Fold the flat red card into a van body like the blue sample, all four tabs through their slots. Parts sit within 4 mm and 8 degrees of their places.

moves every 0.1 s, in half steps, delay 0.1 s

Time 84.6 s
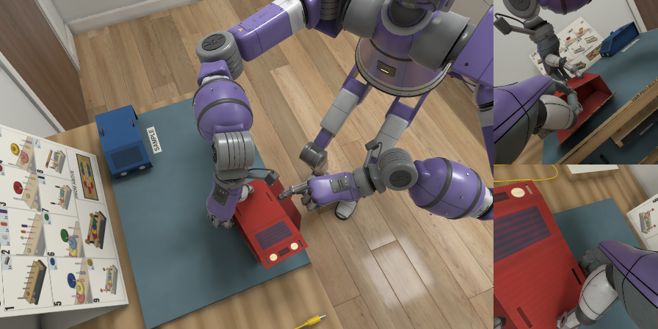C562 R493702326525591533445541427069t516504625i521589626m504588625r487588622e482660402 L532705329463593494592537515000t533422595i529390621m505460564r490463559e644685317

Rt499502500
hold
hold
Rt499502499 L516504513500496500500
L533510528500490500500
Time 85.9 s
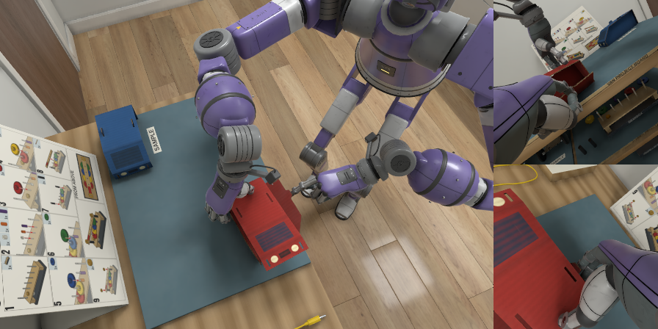C562 R491701328527594522427535441066t514507624i521589626m504588625r487588622e481661405 L539718338464593490589538524000t533422595i529390621m505460564r490463559e649694325

R496494510499532503500 L486492493
R496496510499530503500t501499501 L486490493
R498496505498518505500 L486492493
R501496502496506506500 L489494494
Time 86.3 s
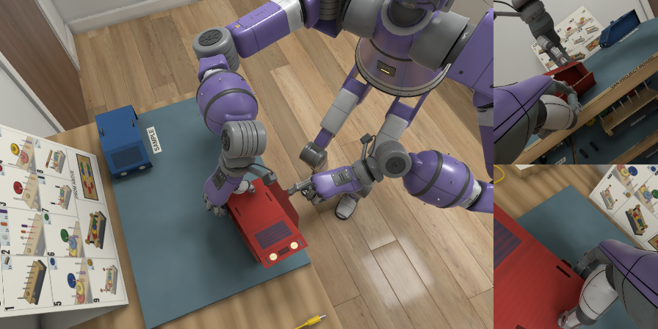C562 R491700330528595515416532456067t515506625i521589626m504588625r487588622e480660406 L536716337464593490589538524000t533422595i529390621m505460564r490463559e646694324

Rt500499500
hold
Rt500499499
hold
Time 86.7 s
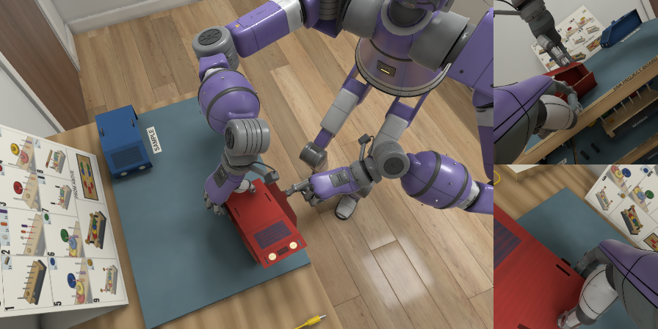C562 R491700330527595514415530456068t515506625i521589626m504588626r487588622e480660406 L535716336464593490589538524000t533422595i529390621m505460564r490463559e645694324

hold
hold
hold
R500502500503500497500
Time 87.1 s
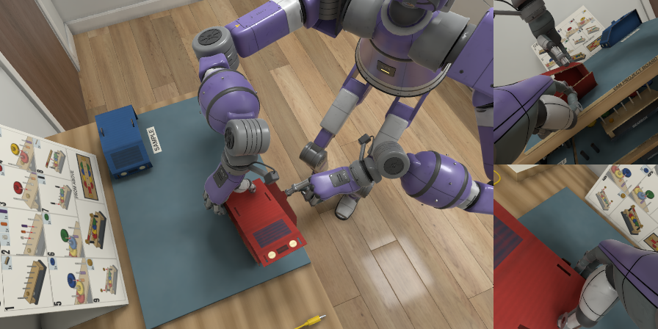C562 R491700330527595514416530456068t515505624i521589626m504588626r487588622e480660406 L535716336464593490589538524000t533422595i529390621m505460564r490463559e645694324

R499502503503498492500
R500502500504490494500
R502502495503482497500
R505502491503476497500
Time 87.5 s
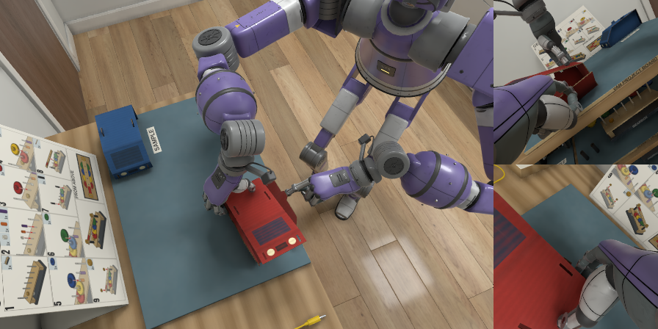C562 R491700329530594518420535451068t515505624i521589626m504588626r487588622e480660406 L535716336464593490589538524000t533422595i529390621m505460564r490463559e645694324

R507502491503476497500
R508502493501478497500
R506500493500478500500
R504500494500478500500
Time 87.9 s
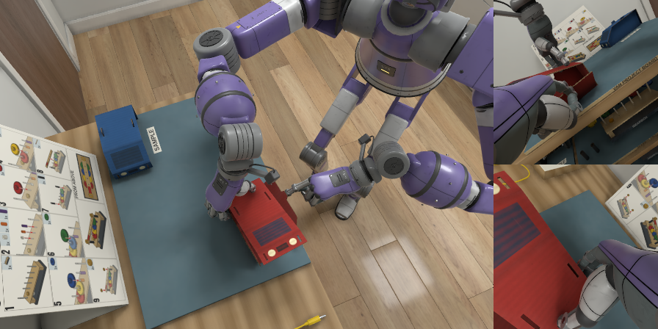C562 R492701328527593524430537439068t515505624i521589626m504588626r487588622e481660405 L535716336464593490589538524000t533422595i529390621m505460564r490463559e645694324

R506500493500478500500
R508502493500478500500
R508500493500478500500t500501501
R505500496499484498500
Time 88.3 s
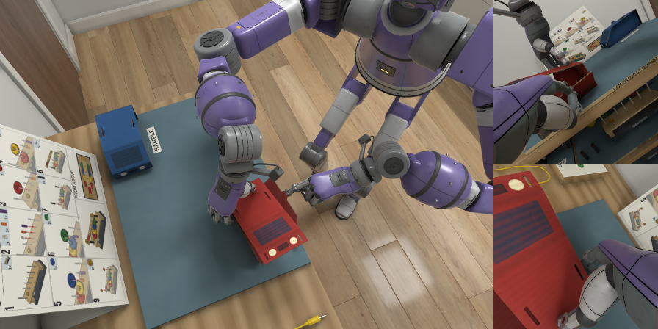C562 R493701327523593529440537429068t515505624i521589626m504588626r487588622e481660404 L535716336464593490589538524000t533422595i529390621m505460564r490463559e645694324

R504502498501492497500
R502504499i500499499
R501506497504502498500
R499508498503502497500
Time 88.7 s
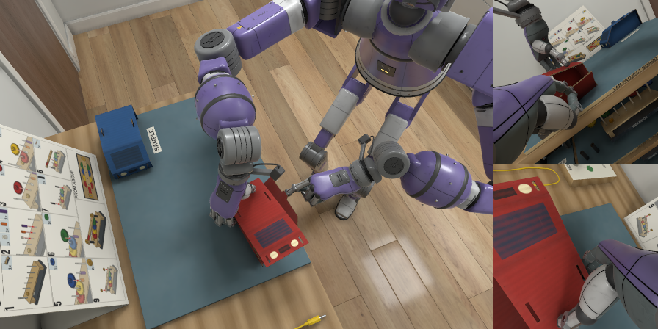C562 R494701326524592531443539427067t515506625i521588625m504588626r487588622e482660403 L535716336464593490589538524000t533422595i529390621m505460564r490463559e645694324

R500508500503502497500i501500500
R500508500
R502508499t500500499i500500501
R502506499500498500500
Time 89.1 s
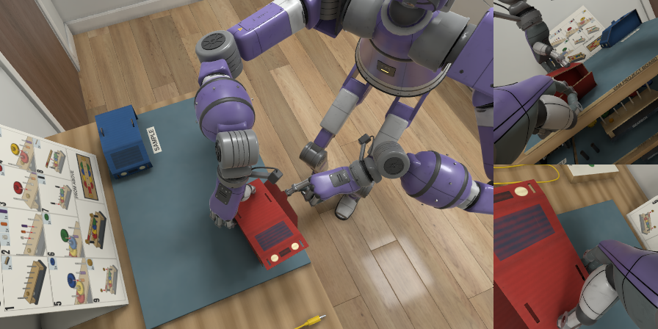C562 R494702326526591532443541428069t514505625i521588625m504588626r487588622e482660402 L535716336464593490589538524000t533422595i529390621m505460564r490463559e645694324

hold
R500504500t501501500
hold
L497498499
R502504499501498502500t502502501 L492498497500498500500
R502504499499494503500 L486498493500496500500
